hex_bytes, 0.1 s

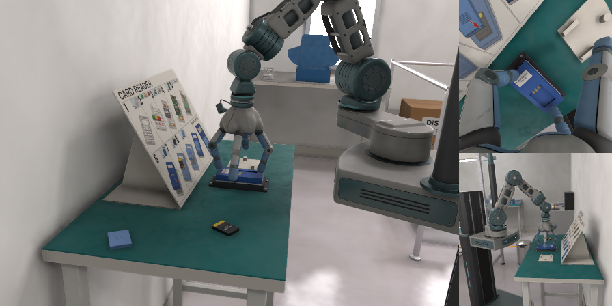R 39 372 1018, 0 100 0, 99 0 -16, 91, tips 0 -55 158, 124 0 138, 0 55 158, -124 0 138. Base. Camera 429, 1 32 95, 100 -3 0

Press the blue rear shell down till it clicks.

8038027A98008008006F6800800800800800800800800800800800800800800800
